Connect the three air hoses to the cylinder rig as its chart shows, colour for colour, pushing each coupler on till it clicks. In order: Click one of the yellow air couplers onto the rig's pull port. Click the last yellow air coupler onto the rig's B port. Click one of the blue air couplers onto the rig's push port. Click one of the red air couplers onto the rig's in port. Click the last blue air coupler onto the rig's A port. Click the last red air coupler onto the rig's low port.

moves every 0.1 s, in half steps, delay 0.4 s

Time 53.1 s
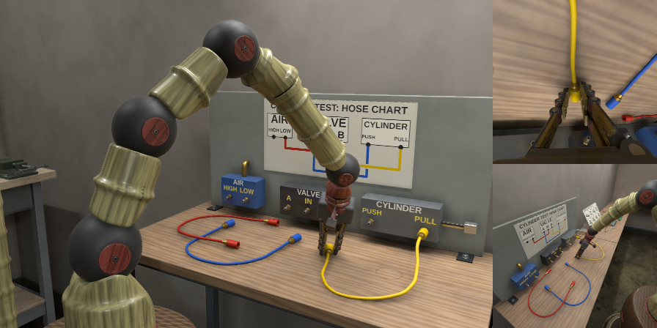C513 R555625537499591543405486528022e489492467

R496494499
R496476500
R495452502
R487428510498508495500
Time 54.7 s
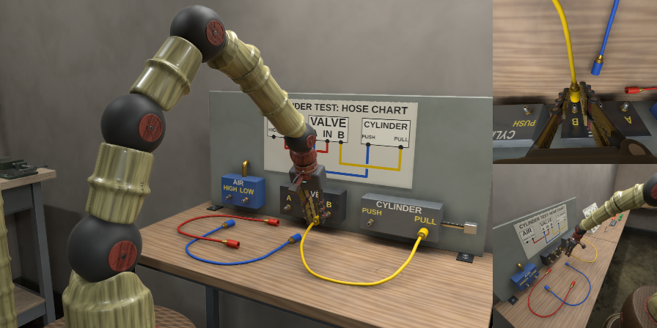C513 R549610558523591534417500556021e473485474

R513500516
R516498519
R514498518
R511496515
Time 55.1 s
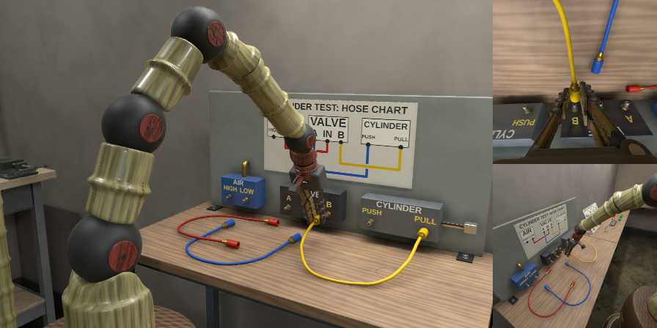C513 R550610559523591534417500556021e474485475

R508496514
R509494514
R509496516
R512496520
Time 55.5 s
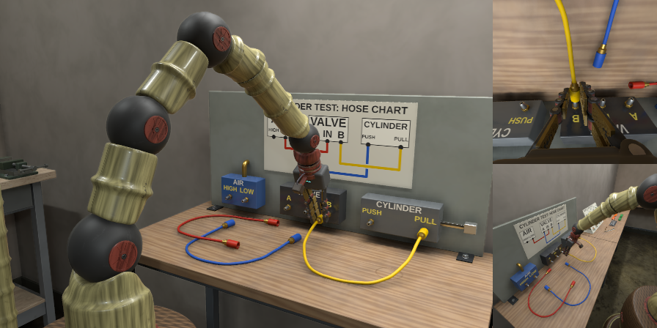C513 R553611563523591534417500556021e476487477

R513494522
R512494524
R514494525
hold
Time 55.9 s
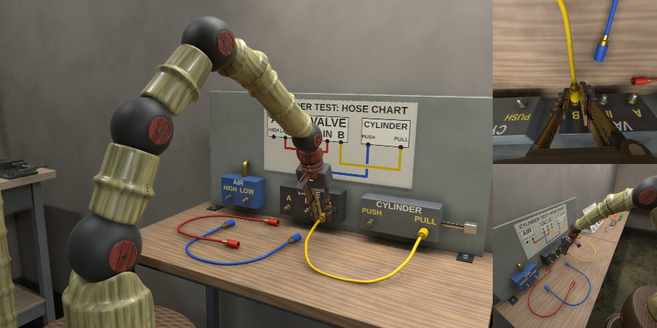C513 R556611566523591534417500556021e478489480

R513494522
hold
hold
hold
